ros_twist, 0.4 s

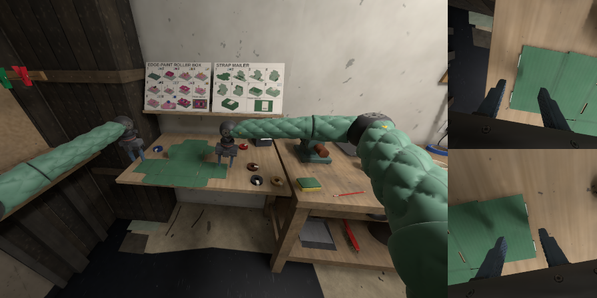R 796 -109 45, 2 7 -100, -24 -97 -8, 50. L 915 376 45, -2 -7 -100, -24 -97 7, 51. Base. Head -8 31. Camera 154 -10 541, 84 -12 -52, -14 -99 0

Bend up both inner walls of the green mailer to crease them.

right_twist: {linear: {x: 0.000, y: -0.003, z: -0.001}, angular: {x: 0.00, y: 0.01, z: 0.00}}
right_gripper: {position: 0.050}
left_twist: {linear: {x: 0.000, y: -0.001, z: -0.002}, angular: {x: 0.00, y: 0.00, z: 0.00}}
left_gripper: {position: 0.051}
cmd_vel: {linear: {x: 0.000, y: 0.000}, angular: {z: 0.000}}
head: {pan: 0.00, tilt: 0.00}
